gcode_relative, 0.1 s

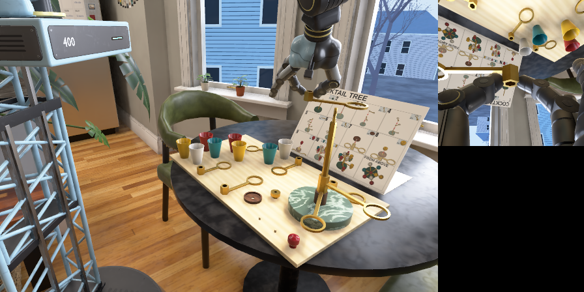R 684 235 335, 9 54 -84, -95 29 8, 18, tips 0 -22 175, 30 94 177, 0 18 177, -30 94 177. Base. Camera 531 -562 513, -11 91 -41, 99 12 -1

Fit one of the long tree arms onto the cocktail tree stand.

G91 G1 X10.0 Y-20.5 Z7.1 A0.0 B0.1 C5.8 S2.9
